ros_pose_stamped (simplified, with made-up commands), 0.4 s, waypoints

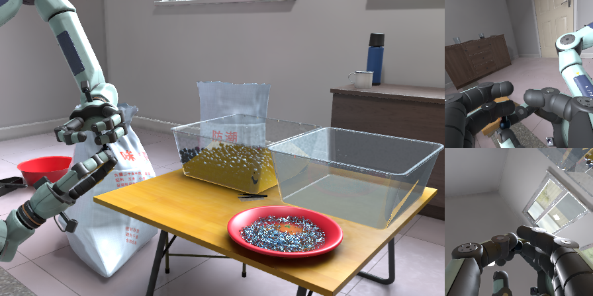R 534 283 172, 68 44 59, -28 90 -34, 1, tips 0 -13 176, 15 6 177, -15 15 178. L 515 261 225, 43 -89 -15, -90 -40 -17, 13, tips 0 19 159, 15 -17 160, -15 -17 160. Camera 1025 -542 442, -25 93 -25, 96 26 1
right_pose: {position: {x: 0.5338, y: 0.2827, z: 0.1718}, orientation: {x: -0.220, y: 0.398, z: 0.059, w: 0.889}}
right_gripper: {position: 0.0012}
right_thumb: {thumb_x: 0.0000, thumb_y: -0.0133, thumb_z: 0.1762}
right_index: {index_x: 0.0152, index_y: 0.0056, index_z: 0.1769}
right_middle: {middle_x: -0.0152, middle_y: 0.0153, middle_z: 0.1782}
left_pose: {position: {x: 0.5151, y: 0.2608, z: 0.2247}, orientation: {x: 0.604, y: -0.456, z: 0.580, w: 0.300}}
left_gripper: {position: 0.0126}
left_thumb: {thumb_x: 0.0000, thumb_y: 0.0185, thumb_z: 0.1585}
left_index: {index_x: 0.0152, index_y: -0.0166, index_z: 0.1602}
left_middle: {middle_x: -0.0152, middle_y: -0.0166, middle_z: 0.1601}

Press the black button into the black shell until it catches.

right_pose: {position: {x: 0.5339, y: 0.2824, z: 0.1724}, orientation: {x: -0.219, y: 0.397, z: 0.059, w: 0.889}}
right_gripper: {position: 0.0000}
right_thumb: {thumb_x: 0.0000, thumb_y: -0.0101, thumb_z: 0.1751}
right_index: {index_x: 0.0152, index_y: 0.0063, index_z: 0.1769}
right_middle: {middle_x: -0.0152, middle_y: 0.0072, middle_z: 0.1762}
left_pose: {position: {x: 0.5151, y: 0.2612, z: 0.2207}, orientation: {x: 0.605, y: -0.456, z: 0.580, w: 0.300}}
left_gripper: {position: 0.0127}
left_thumb: {thumb_x: 0.0000, thumb_y: 0.0188, thumb_z: 0.1585}
left_index: {index_x: 0.0152, index_y: -0.0159, index_z: 0.1601}
left_middle: {middle_x: -0.0152, middle_y: -0.0167, middle_z: 0.1600}
